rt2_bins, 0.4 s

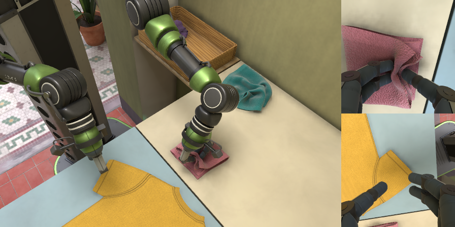R 331 -228 113, 0 0 -100, -91 42 0, 33, tips 0 -26 145, 12 24 147, -12 24 146. L 524 -34 34, 2 5 -100, -32 -95 -5, 12, tips 0 14 142, 12 -15 145, -12 -15 145. Base. Camera 683 -412 776, -33 51 -79, 84 54 0

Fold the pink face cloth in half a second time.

0 128 128 128 128 128 128 189 128 128 128 128 128 128 128 128 128 124 112 136 125 129 128 232 128 131 130 128 126 129 128 126 129 128 128 128
